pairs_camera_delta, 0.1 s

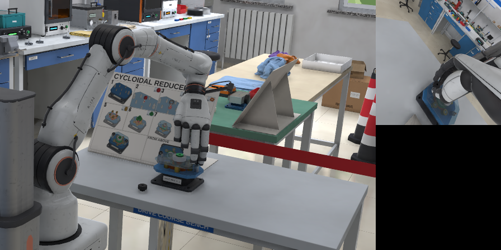R 29 100 1930, -8 96 27, 0 27 -96, 18, tips 22 47 175, 33 87 176, 8 86 176, -14 57 87, -30 57 79. Base. Camera 1565, 7 -96 -27

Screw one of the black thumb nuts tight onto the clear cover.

position x=+0 y=+1 z=-1 rotation rx=-1.2 ry=+7.7 rz=+2.1 grip=-15 thumb thumb_x=+3 thumb_y=+30 thumb_z=-11 index index_x=-2 index_y=-12 index_z=-4 middle middle_x=+0 middle_y=-11 middle_z=-4 ring ring_x=+0 ring_y=+1 ring_z=-4 little little_x=+0 little_y=+1 little_z=-3 | base forward=+0 left=+0 turn_left=+0.0
